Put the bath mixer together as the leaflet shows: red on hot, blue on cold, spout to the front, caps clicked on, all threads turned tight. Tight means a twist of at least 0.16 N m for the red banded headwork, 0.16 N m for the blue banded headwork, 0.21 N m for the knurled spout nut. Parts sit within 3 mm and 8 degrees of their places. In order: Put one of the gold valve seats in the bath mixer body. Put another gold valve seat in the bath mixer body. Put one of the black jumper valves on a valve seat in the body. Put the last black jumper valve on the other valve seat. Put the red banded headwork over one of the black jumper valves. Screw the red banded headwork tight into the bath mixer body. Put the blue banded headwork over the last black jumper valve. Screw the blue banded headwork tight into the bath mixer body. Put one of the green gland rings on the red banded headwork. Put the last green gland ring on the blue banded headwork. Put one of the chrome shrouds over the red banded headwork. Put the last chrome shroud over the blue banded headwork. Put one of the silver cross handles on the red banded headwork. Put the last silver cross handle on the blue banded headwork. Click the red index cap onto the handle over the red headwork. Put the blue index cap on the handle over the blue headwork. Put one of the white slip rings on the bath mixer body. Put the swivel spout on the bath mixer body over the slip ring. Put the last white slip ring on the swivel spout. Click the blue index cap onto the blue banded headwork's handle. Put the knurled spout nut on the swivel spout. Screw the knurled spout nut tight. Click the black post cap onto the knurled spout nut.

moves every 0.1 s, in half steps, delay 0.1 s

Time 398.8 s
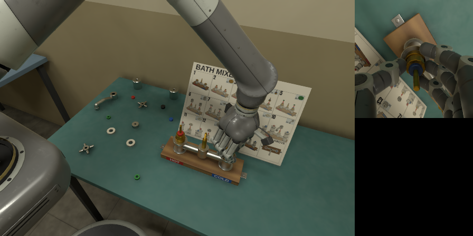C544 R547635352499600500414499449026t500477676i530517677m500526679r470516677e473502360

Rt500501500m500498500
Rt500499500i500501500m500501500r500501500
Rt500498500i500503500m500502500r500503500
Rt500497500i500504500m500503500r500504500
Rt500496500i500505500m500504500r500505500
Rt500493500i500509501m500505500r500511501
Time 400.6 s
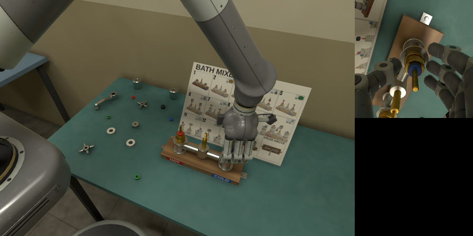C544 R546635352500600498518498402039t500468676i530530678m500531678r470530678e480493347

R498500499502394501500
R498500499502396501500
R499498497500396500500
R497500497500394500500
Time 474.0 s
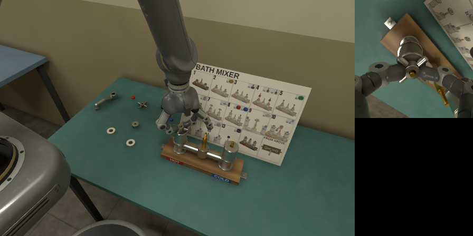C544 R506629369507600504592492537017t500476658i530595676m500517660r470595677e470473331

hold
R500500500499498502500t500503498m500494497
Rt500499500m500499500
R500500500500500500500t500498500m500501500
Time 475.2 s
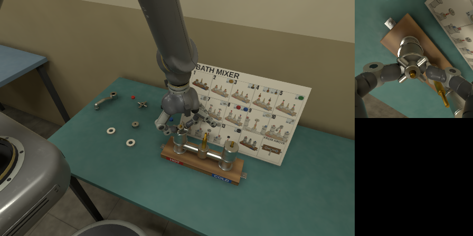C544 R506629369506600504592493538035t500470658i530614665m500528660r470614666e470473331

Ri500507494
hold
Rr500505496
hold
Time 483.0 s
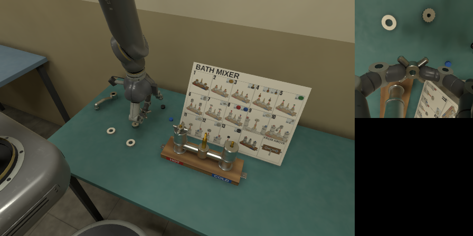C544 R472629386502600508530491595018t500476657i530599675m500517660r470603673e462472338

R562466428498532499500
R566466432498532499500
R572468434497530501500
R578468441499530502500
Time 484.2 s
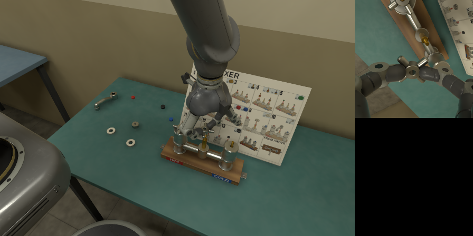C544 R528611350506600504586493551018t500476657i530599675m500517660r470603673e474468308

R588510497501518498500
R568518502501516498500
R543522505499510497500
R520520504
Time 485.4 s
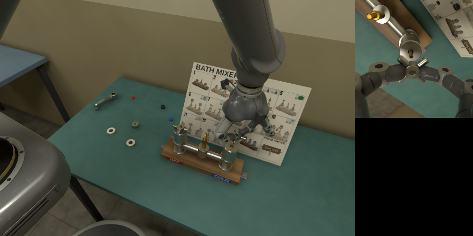C544 R548618350507600503592492539018t500476657i530599675m500517660r470603673e486478312

R497524507499494504500
R499520504
R497518501
R498516499
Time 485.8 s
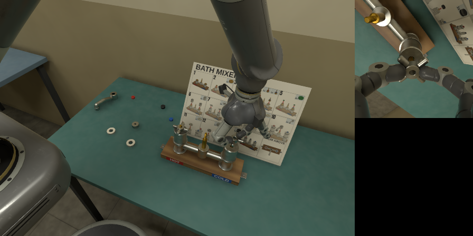C544 R547623352505600502590495542018t500476657i530599675m500517660r470603673e488481313

R500520500
R500524500
R500522500
R500514500
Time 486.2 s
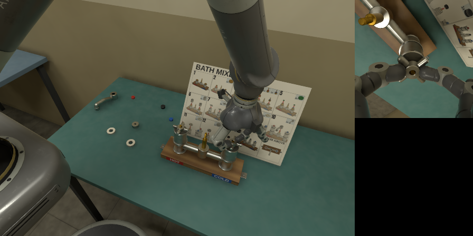C544 R547628352505600502591495542018t500476657i530599675m500517660r470603673e491484314

R500506500
hold
hold
Rt500503499m500494498r500502499
Rt500500501m500499500r500501500
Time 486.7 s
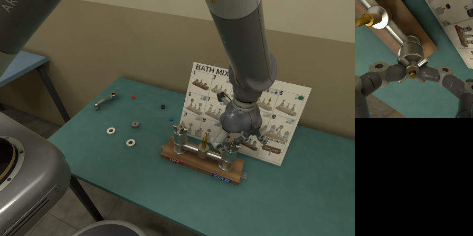C544 R547629352505600502590494542018t500476657i530599675m500518660r470603673e491484315

Rt500498500m500501500
Rt500497500m500503500
Rt500496499m500504499r500499501
Rt500493501i500507496m500509500r500506496
Rt500495500i500515491r500513491
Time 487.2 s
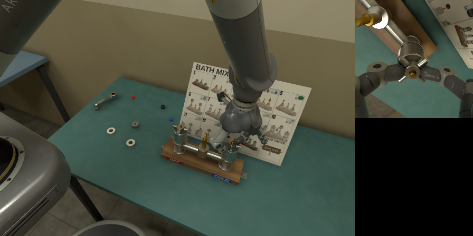C544 R547629352505600502590495542025t500473657i530599675m500521660r470603673e491484315

Rt500498500i500520487m500505500r500511492
Rr500511492
Rt500501500i500512491r500510492
Ri500507494r500509492
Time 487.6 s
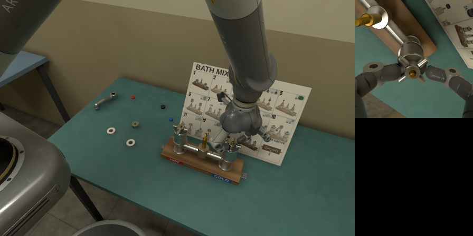C544 R547629352505600503590494542034t500470657i530618663m500527660r470617664e491484315

Ri500505495r500506495
Ri500503497
Rr500505496
Rr500503497
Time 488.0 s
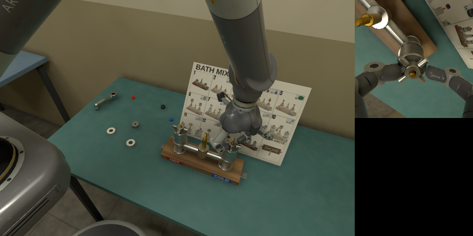C544 R547629352505600503590494542034t500470657i530623658m500527660r470622660e491484315

R498494499
R498482499
R496468500
R490456498
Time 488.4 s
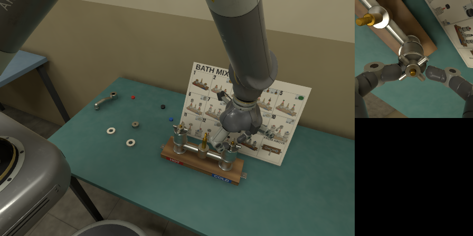C544 R547628352505600503591494542034t500470657i530624657m500527660r470625657e490483314

R471452497t500501500m500499500
R443456496500498500500t500503499i500497503m500495498r500497503e458456481
R418468499t500501500i500501500m500499500r500500501e452454485
R402480503t500503499i500497503m500495498r500496503e444456499
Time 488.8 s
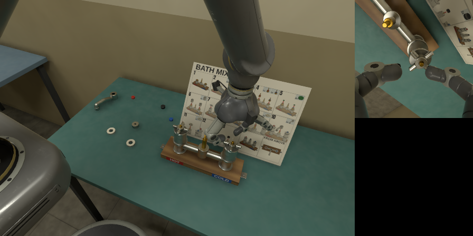C544 R540618351505600503590494543032t500471657i530624657m500526660r470625657e482475311

R394492511t500500501i500501499m500500501r500501499e444462510
R391502519499498502500t500503499i500498501m500495499r500499501e450470517
R394510526t500500501i500502498m500500501r500505496
R400516535500498500500t500501500i500504496m500501501
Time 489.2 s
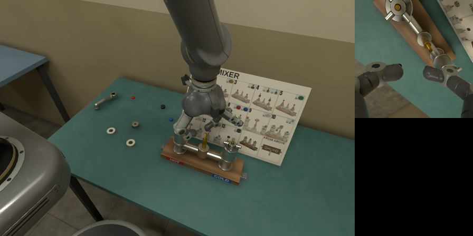C544 R514616354506600503590494544026t500473657i530620661m500522659r470621660e468465315

R401520542i500503497
R404522550499498502500i500505496
R409526554
R415530561502498501500
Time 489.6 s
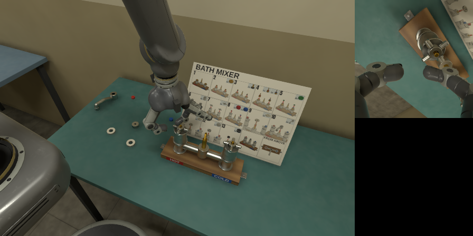C544 R492620364506600503589494545027t500473658i530620661m500524660r470623659e460465326

R419532567502496501500i500504496
R422532570
R429534575500498500500
R434534579501498498500i500504496
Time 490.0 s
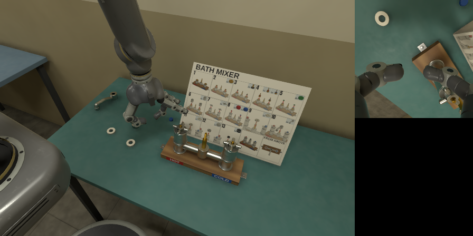C544 R474628379505600503588494546027t500473657i530622660m500524660r470623659e453470342

R438534583
R443534587
R449534589500498500500
R452534593502496501500
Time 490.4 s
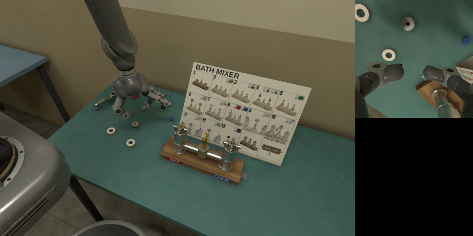C544 R461636399506600503588493547027t500473657i530622660m500524660r470623659e445479357

R455532594503496499500e481548553
R461532596e482552551
R467532597
R471530598
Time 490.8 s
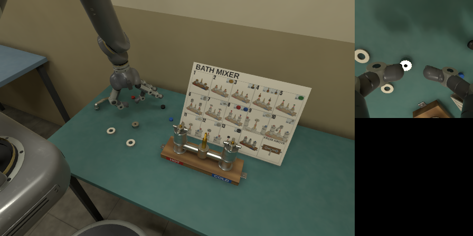C544 R452643420506600503587493549027t500473657i530622659m500524660r470623659e441491369

R475530600503498499500
R478530601
R483528595
R489526582502498501500
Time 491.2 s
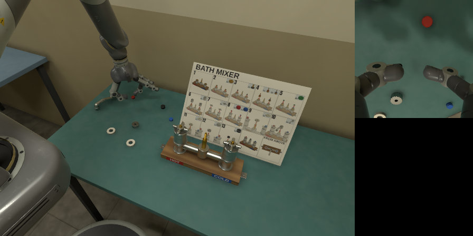C544 R446650443507600503587493549027t500473657i530622659m500524660r470623659e437506379

R494524558
R499522534503498499500
R500514515
R500506504
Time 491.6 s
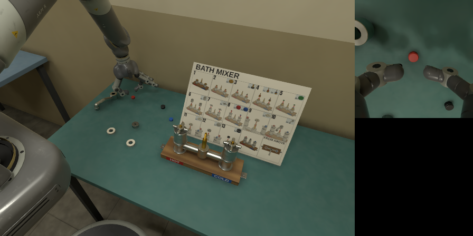C544 R445655454507600503586493550027t500473657i530622659m500524660r470623659e437516383

hold
hold
hold
R500506500
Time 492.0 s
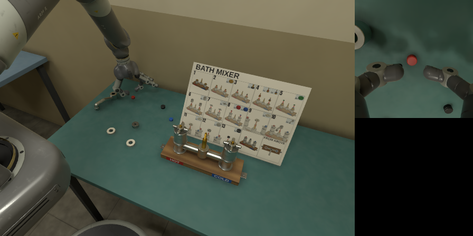C544 R445656454507600504586492550027t500473657i530622659m500524660r470623659e437516383

R502514501
R503524499
R503530499
R501526498
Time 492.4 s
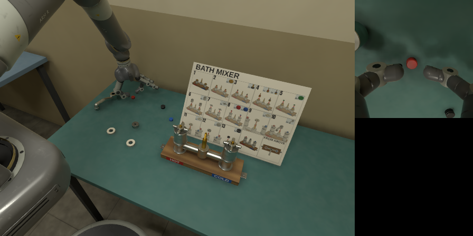C544 R446661454507600504586492550027t500473657i530622659m500524660r470623659e437519384

R500516500
R500506500
R500502500
hold
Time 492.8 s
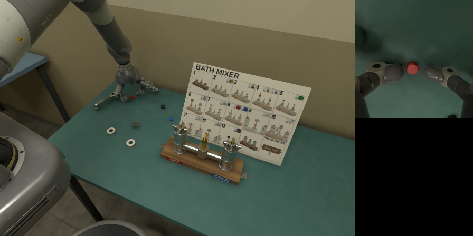C544 R446663454507600504586492550027t500473657i530622659m500524660r470623659e437521385

Rt500504500i500503497m500496500
Rt500505500m500495500
hold
Rt500504500i500503497m500495500
Rm500495500
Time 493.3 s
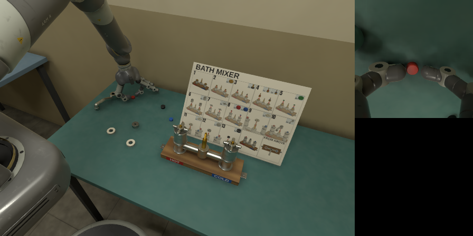C544 R446663454507600504586492550019t500477657i530621660m500520660r470623659e437521385

Rt500503500m500495500
Rt500503500m500495500
Rt500504500m500495500
Rt500500499m500498499
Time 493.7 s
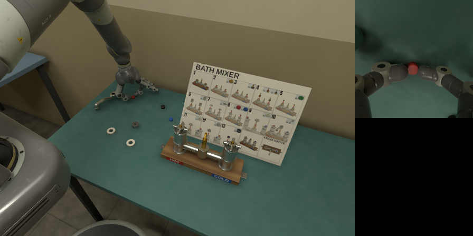C544 R446663454507600504586492550012t500480658i530621661m500515660r470623659e437521385

Rt500501498i500501499m500496497r500499501
Rt500501498i500499501r500496503
Rt500504499i500497502m500495498r500495504
Rt500504499i500496503m500494498r500494505
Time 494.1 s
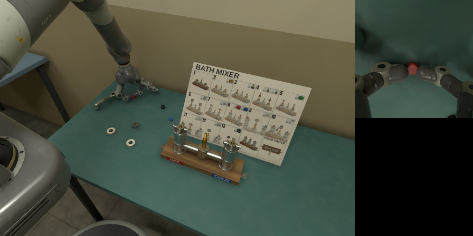C544 R446663454507600504586492550011t500480657i530618663m500514659r470619662e437521385

Rt500505499i500495504r500492506
Rt500505498i500492506m500492496r500492506
R500500500i500492506r500493505
R500496500i500495504r500493504
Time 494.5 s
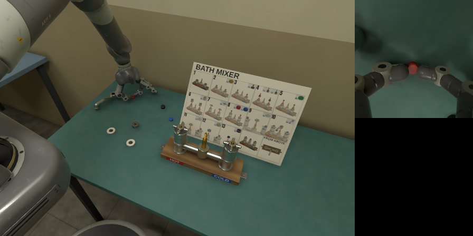C544 R446663454507600504586492550010t500480658i530611668m500514660r470611668e437521385

R500488500
R501480498i500499501r500495503
R502476494r500493504
R507472477
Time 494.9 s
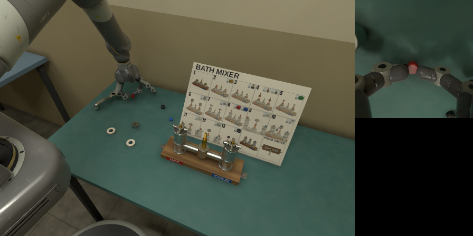C544 R446659454507600504586492550009t500481658i530608670m500514660r470604672e437518384

R513468458499498502500
R517462436
R520460418497498503500r500498501
R522458409497496503500
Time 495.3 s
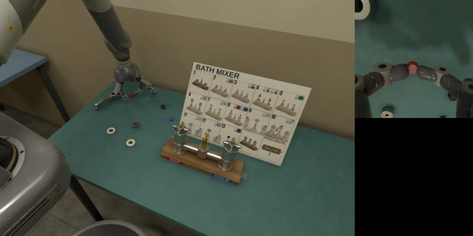C544 R449651440506600504585493551009t500481658i530608670m500514660r470600675e440504377

R523458406497496503500
R524456404497496503500
R525456407e531436444
R529454408497498503500e533440440
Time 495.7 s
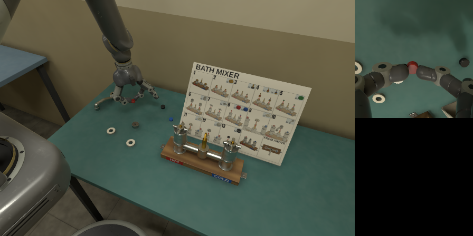C544 R454641419504600503584495554009t500481658i530608670m500514660r470599675e446488365

R532454410497498503500
R536454411497498503500
R540454413497496503500
R547454416497496503500
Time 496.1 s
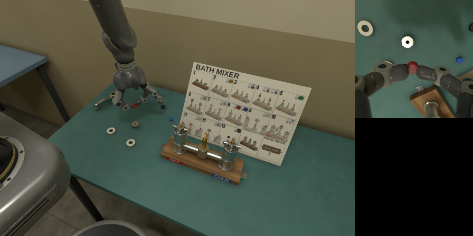C544 R462631399502600503583497556009t500481658i530608670m500514660r470599675e451475350

R552456420497498503500
R559456423495498502500
R566458427497498503500
R574462435497498503500
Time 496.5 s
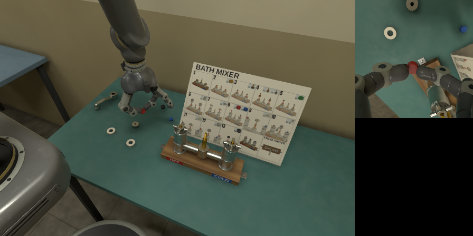C544 R475621381501600501582499558009t500481658i530608670m500514660r470599675e456466333

R582466442497498503500
R590474452497498503500
R594480465
R585490476497498501500
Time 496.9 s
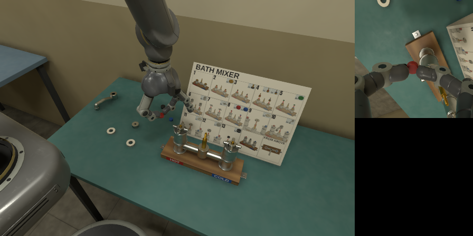C544 R494614370499600500581501559009t500481658i530608670m500514660r470599675e463465323

R572500486e538516487
R550508494
R529510499
R512508503
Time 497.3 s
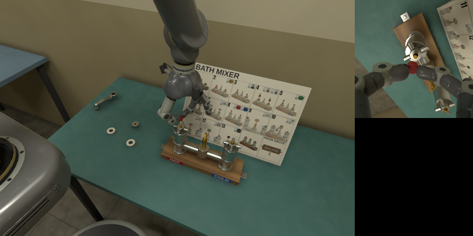C544 R506616368498600499580502560009t500481658i530608670m500514660r470599675e470468321

R502502501
hold
hold
R499508502t500506497m500491495r500499500
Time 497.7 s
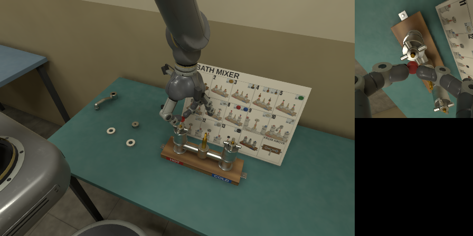C544 R506616368499600499580502560009t500481658i530608670m500514660r470599675e470469322

R499516502t500508496m500486493
R497522503501500498500t500509495m500486492r500499500
R494526504m500485492r500498501
R495524502
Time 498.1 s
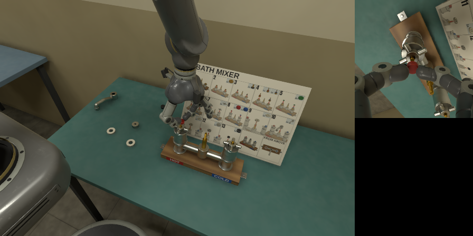C544 R506621369499600499580501560009t500481658i530608670m500513660r470597675e471471324

R498520499
R500516500
R500512500
hold
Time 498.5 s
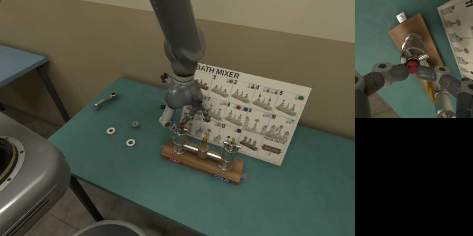C544 R505624369499600499580501560009t500481658i530608670m500513660r470595676e473473326

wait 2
R500506500
R500510500
R500512500
R500514500
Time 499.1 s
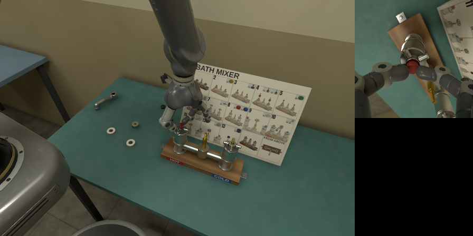C544 R506624369500600499580501560009t500481657i530608670m500513660r470595676e473473326

R500516500
R500516500
hold
hold
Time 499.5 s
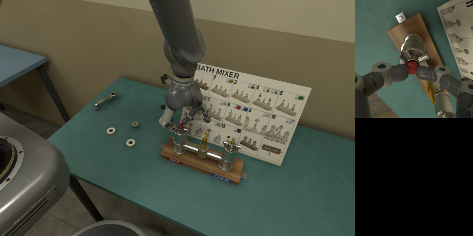C544 R506625369500600500580500560010t500480657i530608670m500513659r470595676e473473326

R500510500
R500506500
R498502499
R498498499
R500498500
